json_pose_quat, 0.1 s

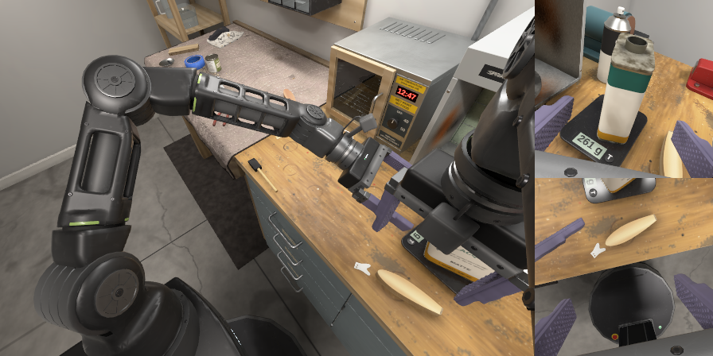R 459 -51 267, 0 0 -100, 0 -100 0, 110. L 605 23 163, 33 -85 -42, -93 -36 0, 110. Camera 259 -54 599, 28 56 -78, 81 -57 -12
{"right": {"position": [0.459, -0.051, 0.267], "rotation": [0.001, 1.000, 0.000, 0.000], "gripper": 0.110}, "left": {"position": [0.605, 0.023, 0.163], "rotation": [0.306, 0.696, -0.475, 0.443], "gripper": 0.110}}

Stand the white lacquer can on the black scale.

{"done": true}
